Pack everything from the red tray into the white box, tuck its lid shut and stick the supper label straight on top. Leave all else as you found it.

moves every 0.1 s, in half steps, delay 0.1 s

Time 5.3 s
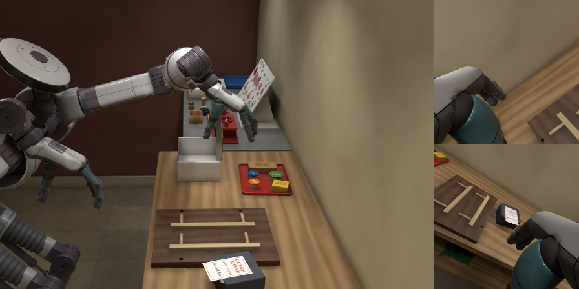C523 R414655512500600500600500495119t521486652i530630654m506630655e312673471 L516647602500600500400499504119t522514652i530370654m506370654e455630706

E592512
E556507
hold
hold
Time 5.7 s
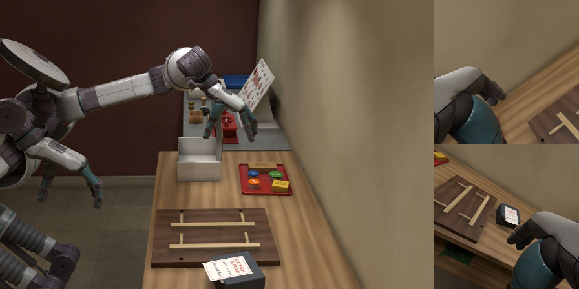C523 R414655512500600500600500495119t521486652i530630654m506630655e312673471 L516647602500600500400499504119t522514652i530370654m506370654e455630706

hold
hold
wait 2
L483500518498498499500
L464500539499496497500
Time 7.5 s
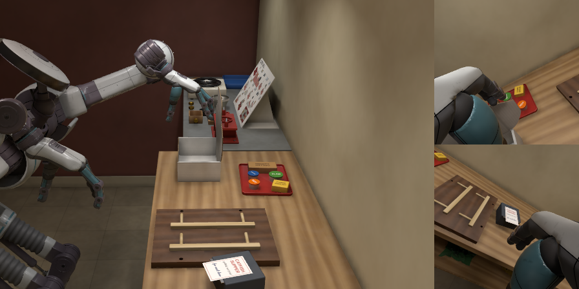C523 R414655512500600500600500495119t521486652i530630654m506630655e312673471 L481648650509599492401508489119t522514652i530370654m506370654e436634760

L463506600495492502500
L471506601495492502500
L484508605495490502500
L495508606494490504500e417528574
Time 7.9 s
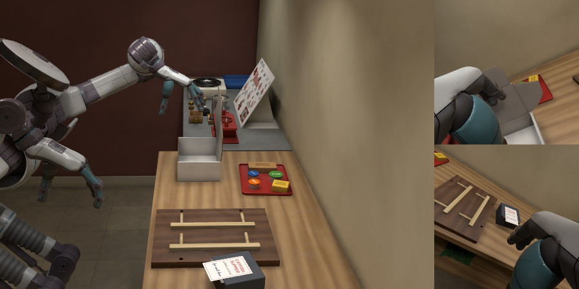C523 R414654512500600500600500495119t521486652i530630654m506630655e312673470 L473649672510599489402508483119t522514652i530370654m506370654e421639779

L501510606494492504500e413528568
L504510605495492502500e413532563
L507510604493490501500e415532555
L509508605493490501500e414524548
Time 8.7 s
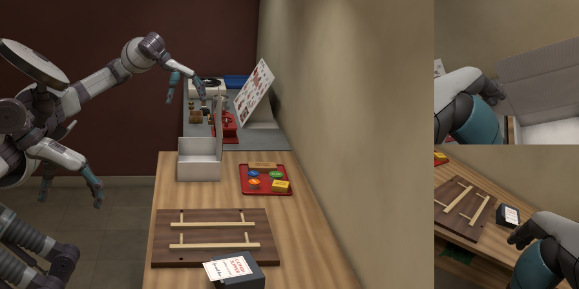C523 R414655512500600500600500495119t521486652i530630654m506630655e312673471 L475654717509598480405503469119t522514652i530370654m506370654e384652805

L509510604492488498500
L509510605492488498500
L509512604495490497500
L509512604495490497500
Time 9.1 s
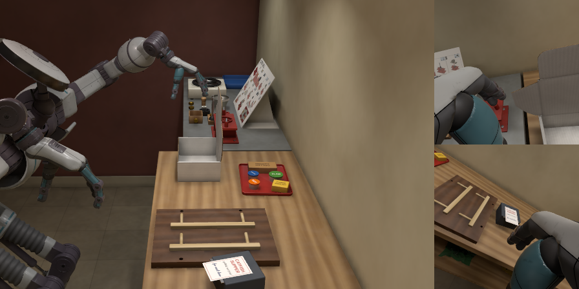C523 R414654512500600500600500495119t521486652i530630654m506630655e312673471 L477656739512596475408501461119t522514652i530370654m506370654e368656810

L508510596495490497500
L506510587495490497500
L507508571495492497500
L506506554496494498500
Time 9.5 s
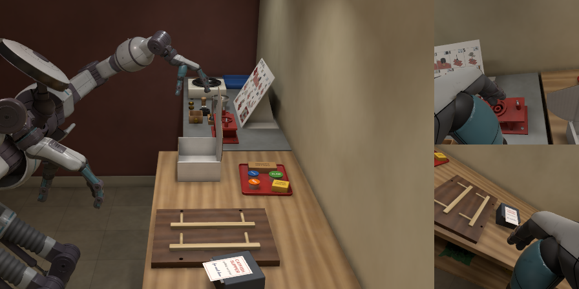C523 R414654512500600500600500495119t521486652i530630654m506630655e312673471 L480658760515595471411500455119t522514652i530370654m506370654e355657812

L504504530498496499500
hold
L500500500
hold
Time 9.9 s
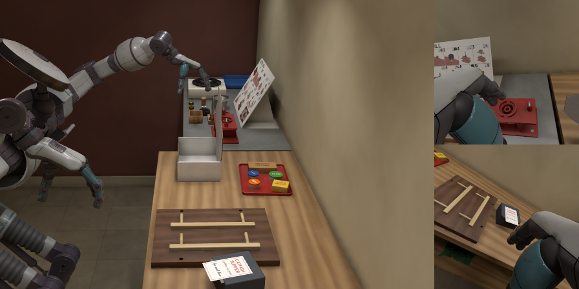C523 R414654512500600500600500495119t521486652i530630654m506630655e312673471 L480659768516594470412500453119t522514652i530370654m506370654e352658813

hold
Ri499500500m500492500
Ri496500500m500468494
Ri493500499m501439471
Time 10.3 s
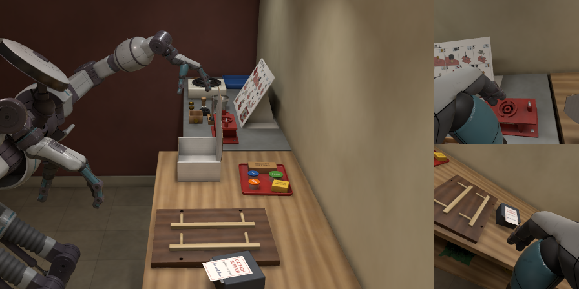C523 R414655512500600500600500495116t521486652i528629654m506617654e312673471 L480659768516594470412500452119t522514652i530370654m506370654e352658813

Ri493500499m502438446
Rm502463453
Rm501488474
Rm501497491
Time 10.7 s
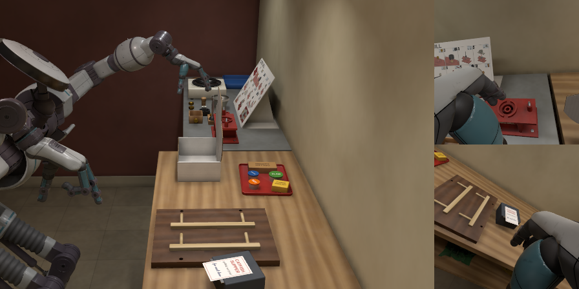C523 R414655512500600500600500495086t521486652i522629653m508556600e312673471 L480659768516594470412500453119t522514652i530370654m506370654e352658813

Rm501499493
hold
hold
hold
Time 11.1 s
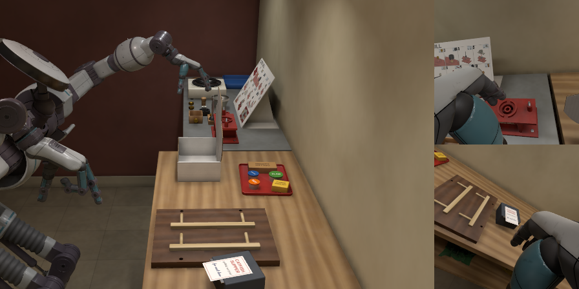C523 R414655512500600500600500495085t521486652i522629653m509555593e312673471 L480659768516594470412500453119t522514652i530370654m506370654e352658813

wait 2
R503500499
R503500499502500501500
R504500500
R505500498503500499500
R507500499503500499500
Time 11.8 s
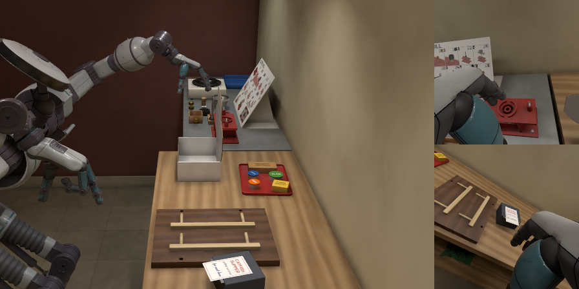C523 R415655512499600501600501495085t521486652i522629653m509555593e313672470 L480659768516594470412500453119t522514652i530370654m506370654e352658813

R507500499503500499500e507508499
R508500497504500500500e507508499
R511500496504500500500e507506499
R511502496504500500500e507508499
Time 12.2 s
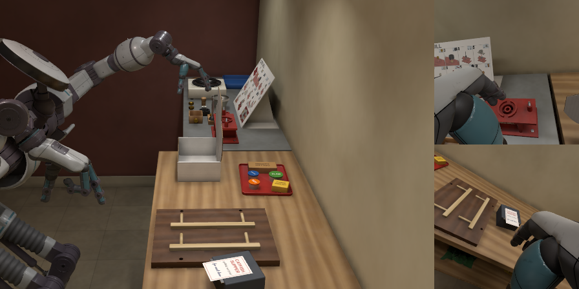C523 R417655511500600504600500495085t521486652i522629653m509555593e314673470 L480659768516594470412500453119t522514652i530370654m506370654e352657813

R512500497504500500500e510508498
R512500497506500501500e512504499
R514500498507500499500e509504500
R515500496505500498500e509506500
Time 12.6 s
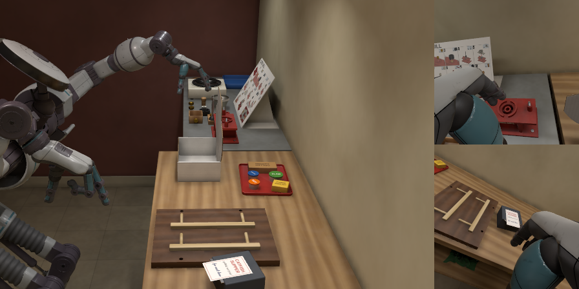C523 R419655511500600508600501495085t521486652i522629653m509555593e316674470 L480659768516594470412500452119t522514652i530370654m506370654e352658813

R516500494507500499500e509504500
R518500495507500499500e513504500
R520500496506500501500e514504498
R520498496507500499500e518504499
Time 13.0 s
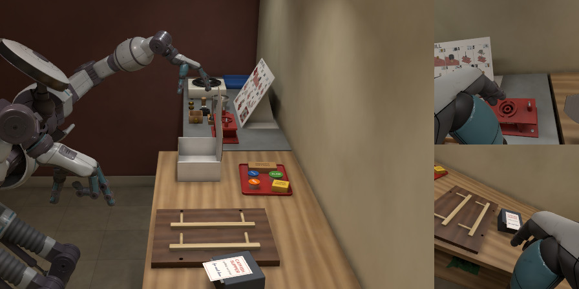C523 R423655510501599513600500496085t521486652i522629653m509555593e318676470 L480659768516594470412500452119t522514652i530370654m506370654e352658813

R520500494507500499500e513506500
R520500494507500499500e513502500
R522500495509500500500e512502499
R524500496509500500500e516506499
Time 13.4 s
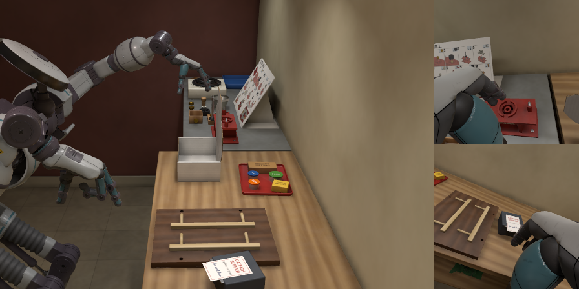C523 R428654509501598519600500496085t521486652i522629653m509555593e321676469 L480659768516594470412500453119t522514652i530370654m506370654e352657813

R525500494509500500500e518502499
R525498494509500500500e516504499
R526500492509500500500e518502499
R528500493507502499500e518502499
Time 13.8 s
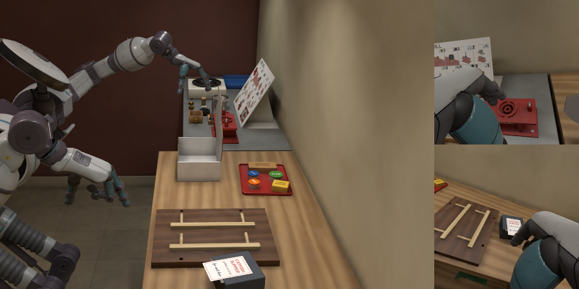C523 R433654508500597526600501496085t521486652i522629653m509555593e325677469 L480659768516594470412500453119t522514652i530370654m506370654e352657813

R528498493507502499500e518500499
R528498493509502500500e518500499
R530500492509502500500e518500499
R531500490509502500500e518500499
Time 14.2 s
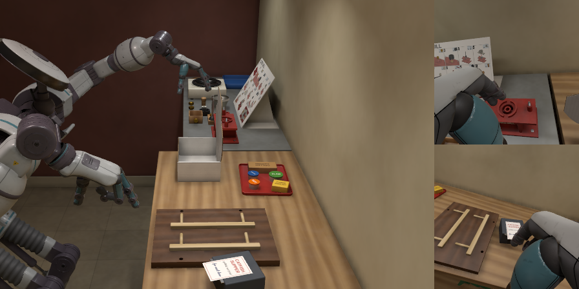C523 R439654507501595532600501495085t521486652i522629653m509555593e329677469 L480659768516594470412500453119t522514652i530370654m506370654e352657813

R529498489509502500500e518498499
R528498491509502500500e518496499
R528498491508502502500e516496499
R529498489506502501500e518498499
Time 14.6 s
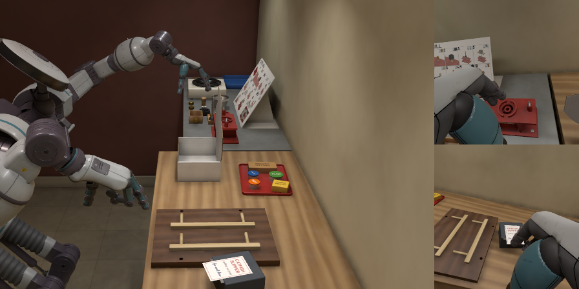C523 R446654505501592538600502494085t521486652i522629653m509555593e333676469 L480659768516594470412500452119t522514652i530370654m506370654e352657813

R527498488507502499500e515500500
R525500489507502499500e515502500
R524502491507500499500e515502500
R523500493507500499500e515500500
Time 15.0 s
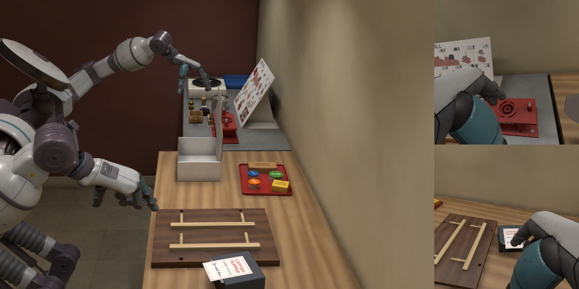C523 R451653503501590543600502493085t521486652i522629653m509555593e336675468 L480659768516594470412500453119t522514652i530370654m506370654e352657813

R520500494507498499500e517504501
R517500497507496499500e519508502
R518500499507496499500e519508502
R517500501507496499500e519508502
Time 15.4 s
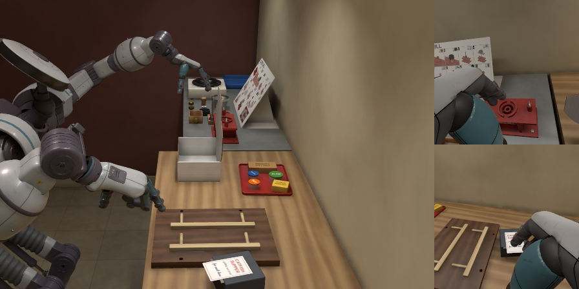C523 R456653502500588548600502496085t521486652i522629653m509555593e340675469 L480659768516594470412500453119t522514652i530370654m506370654e352657813

R515502505507494499500e519508502
R516500508505492498500e521510503
R516498508505492498500e521508503
R518496508505492498500e521506503
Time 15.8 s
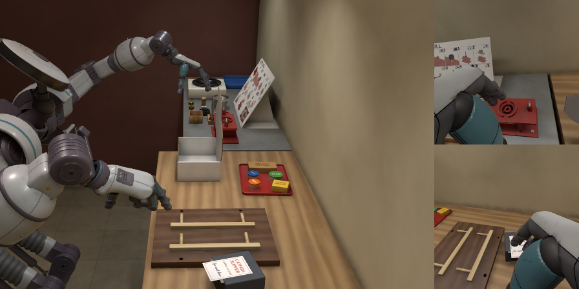C523 R460653504498586552600501501085t521486652i521629653m509555593e344677469 L480659768516594470412500452119t522514652i530370654m506370654e352657813

R517496510505492498500e527506504
R519496511505492498500e527504504
R519496511505492498500e527502504
R518492513503492497500e522502504
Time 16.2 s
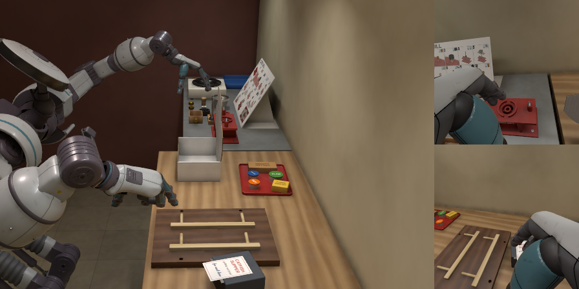C523 R464652506496583555600500508085t521486652i521629653m509555593e351677470 L480659768516594470412500452119t522514652i530370654m506370654e352658813

R517490515504492495500e522500504
R518490513503492497500e522496504
R520492514503492497500e527492504
R519490516503492497500e522496504
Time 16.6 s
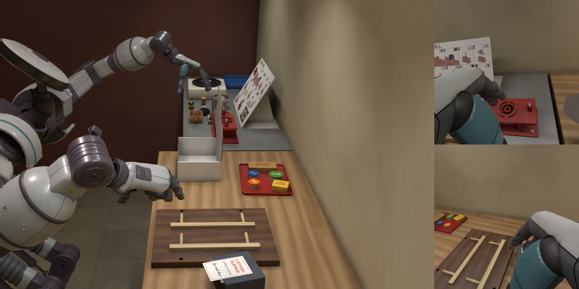C523 R467650509494582557599498514085t521486652i521629653m509555593e355677470 L480659768516594470412500452119t522514652i530370654m506370654e352657813

R519490516503492497500e522494504
R523490517503490497500e524492505
R525492523502490496500e532490506
R529496527502492496500e530496507
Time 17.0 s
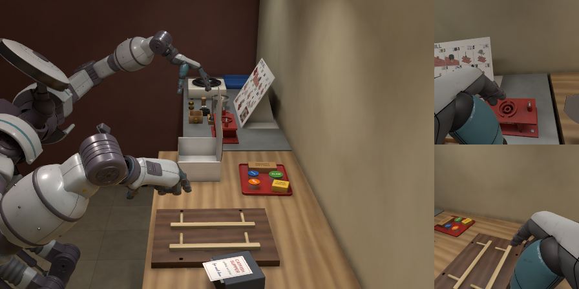C523 R472648513492581558598495521085t521486652i521629653m509555593e361676471 L480659768516594470412500452119t522514652i530370654m506370654e352657813

R536502532502492496500e532494508
R543508540502490496500e543494511
R550512550500488496500e551494515
R555516558498488495500e553496518
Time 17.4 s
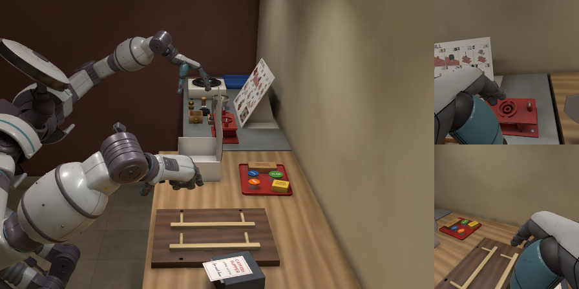C523 R480649521489581558596493528085t521486652i521629653m509555593e369674473 L480659768516594470412500452119t522514652i530370654m506370654e352658813

R559520567496488494500e556498522
R562522575496486494500e562492524
R561524581494486495500e563490527
R560522585492486494500e562486529
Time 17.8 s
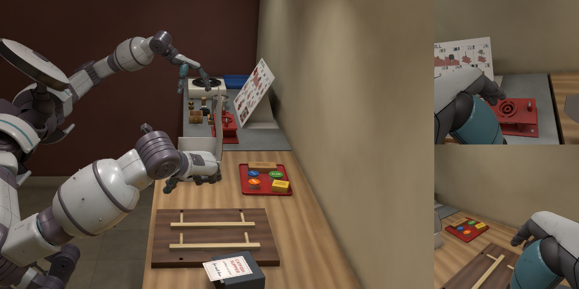C523 R493653535486583554592490538085t521486652i521629653m509555593e382673478 L480659768516594470412500452119t522514652i530370654m506370654e352657813

R556520588493488492500e559484530
R552516588493488492500e556480531
R546514585490488493500e554476532
R544514582488488492500e551474532
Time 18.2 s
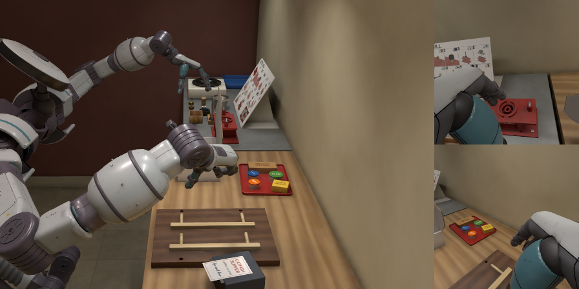C523 R505657554484587547587490548085t521486652i521629653m509555593e396670484 L480659768516594470412500452119t522514652i530370654m506370654e352657813

R540512580489488490500e547470531
R535510576489488490500e547470533
R533510572488490492500e544470534
R530508569488490492500e537462530
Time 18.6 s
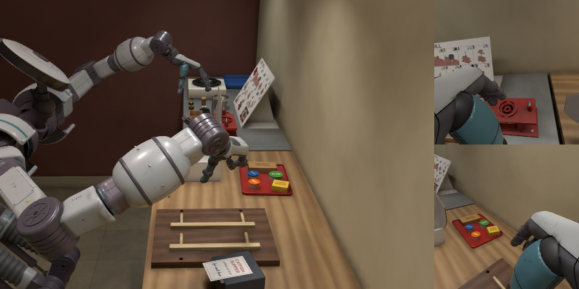C523 R514660570485592537581490557085t521486652i521629653m509555593e407664492 L481659768516594470412500453119t522514652i530370654m506370654e352657813

R525508565486490491500e533460529
R525506560486492491500e532466530
R523504555488492492500e531468532
R520506551488492492500e525466527 Le500500500
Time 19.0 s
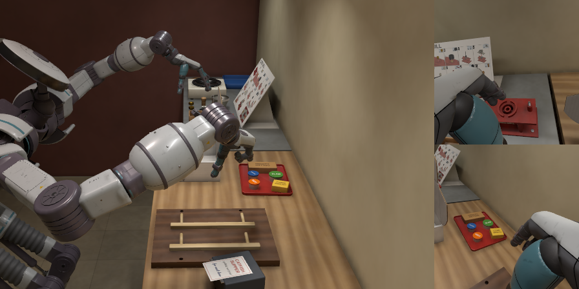C523 R521662585488596526576492565085t521486652i521629653m509555593e417654500 L480659768516594470412500453119t522514652i530370654m506370654e352657813

R518504548488492492500e520466524
R516506541488494492500e520466524
R517500539488494492500e519464526
R514502533488494492500e516472523
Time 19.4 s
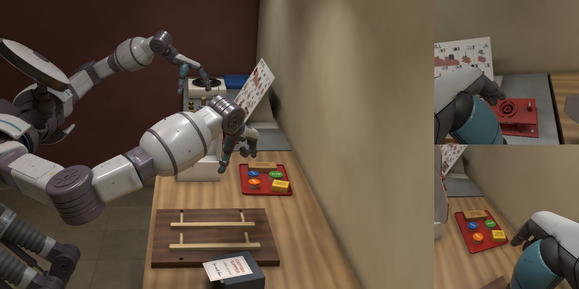C523 R525663593491598517572494569085t521486652i521629653m509555593e421648505 L481659768516594470412500453119t522514652i530370654m506370654e352658813

R512504532490494493500e515476520
R512504527490496493500e509476518
R511498525490496493500e509472519 Le497496501
R509502519491496496500e508478517
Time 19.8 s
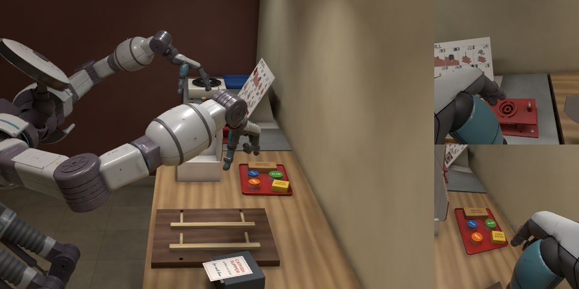C523 R528664599496600509569497572085t521486652i521629653m509555593e424642510 L481659768516594470412500453119t522514652i530370654m506370654e352657813

R508502517493496497500e508476517
R508500515494498495500e507478514
R508498512494498495500e504484511
R505500509e503490508
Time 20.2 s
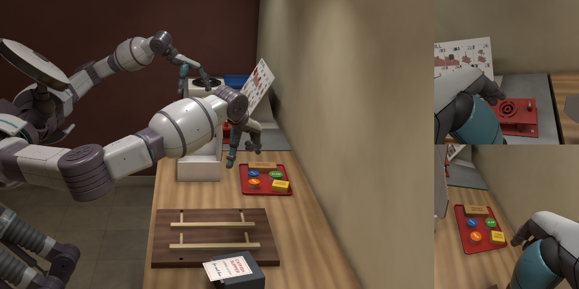C523 R530664603499600502567499574085t521486652i521629653m509555593e427636514 L481659768516594470412500453119t522514652i530370654m506370654e352657813

R503502508496498498500e505492509
R504500506e500492504
R502500505498500499500
R501498503498500499500
